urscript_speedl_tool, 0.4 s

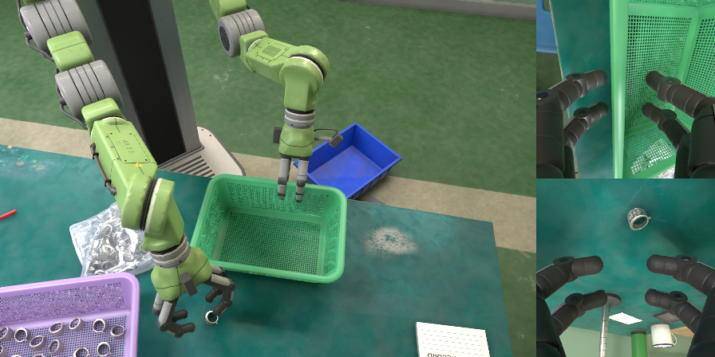R -117 727 239, 22 91 -34, 84 0 54, 36, tips 18 -26 131, 18 26 130, -18 26 130, -18 -26 130. L 51 726 514, -7 90 -43, -13 -43 -89, 36, tips 18 26 147, 18 -26 146, -18 -26 146, -18 26 146. Camera 807, 0 80 60, 100 0 0

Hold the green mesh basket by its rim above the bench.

speedl(in_tool([-0.003, -0.002, -0.001, 0.00, 0.00, 0.00]), a=5) # right
rq_move(180) # right
set_thumb([0.000, 0.000, 0.000]) # right
set_index([0.000, 0.000, 0.000]) # right
set_middle([0.000, 0.000, 0.000]) # right
set_ring([0.000, 0.000, 0.000]) # right
speedl(in_tool([-0.001, 0.000, 0.021, 0.00, 0.00, 0.00]), a=5) # left
rq_move(183) # left
set_thumb([0.000, 0.000, 0.000]) # left
set_index([0.000, 0.000, 0.000]) # left
set_middle([0.000, 0.000, 0.000]) # left
set_ring([0.000, 0.000, 0.000]) # left
